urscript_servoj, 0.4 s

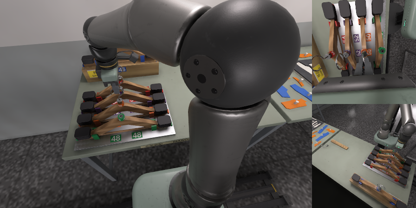R joints -28 8 4 104 0 68 122, 414 230 225, 1 1 -100, -100 -1 -1, 4. Torso joints 422. Base. Camera 7 137 627, 61 -10 -79, -16 -99 0
servoj([-0.4920, 0.1327, 0.0647, 1.8104, -0.0058, 1.1872, 2.1222])
rq_move(245)
set_torso([0.422])
set_base([0.000, 0.000, 0.0000])

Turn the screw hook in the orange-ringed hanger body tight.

servoj([-0.5087, 0.1352, 0.0510, 1.8073, -0.0087, 1.1881, 2.3383])
rq_move(210)
